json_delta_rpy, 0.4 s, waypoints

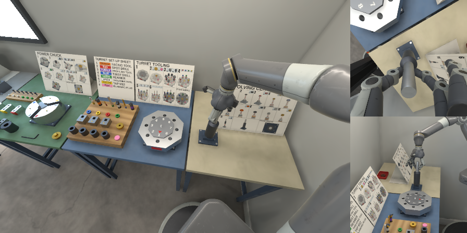R 448 378 1073, 0 0 -100, 100 9 0, 22, tips 0 -23 175, 30 99 175, 0 21 177, -30 95 176. Base. Head 46 52. Camera -8 210 1637, 43 44 -79, 72 -70 0

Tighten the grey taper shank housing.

{"arm": {"position": {"x": 0.0, "y": 0.2, "z": 0.4}, "rotation": {"roll": -0.1, "pitch": 0.0, "yaw": -48.5}, "grip": 0.04, "thumb": {"thumb_x": 0.0, "thumb_y": 32.1, "thumb_z": -15.4}, "index": {"index_x": 0.0, "index_y": 0.4, "index_z": -0.1}, "middle": {"middle_x": 0.0, "middle_y": -46.4, "middle_z": -27.1}, "ring": {"ring_x": 0.0, "ring_y": -0.4, "ring_z": 0.2}}}
